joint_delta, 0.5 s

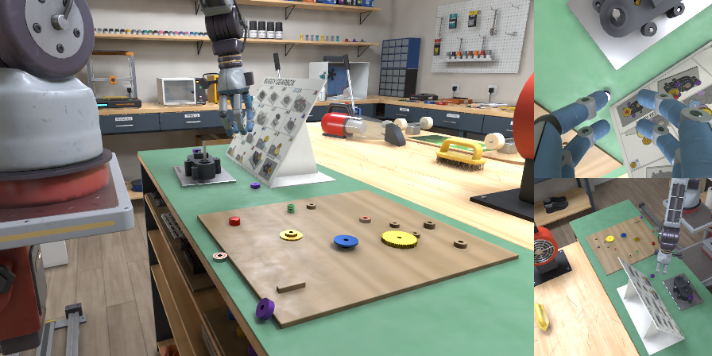R joints -45 35 106 -12 38 3, 627 364 144, 10 -8 -99, 62 78 0, 30, tips 18 -23 146, 18 23 147, -18 23 146, -18 -23 146. Torso joints 520. Base. Camera 288 -566 289, 39 88 -27, 91 -41 0

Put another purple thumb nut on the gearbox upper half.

R556512510533544971500t500500500i500500500m500500500r500500500
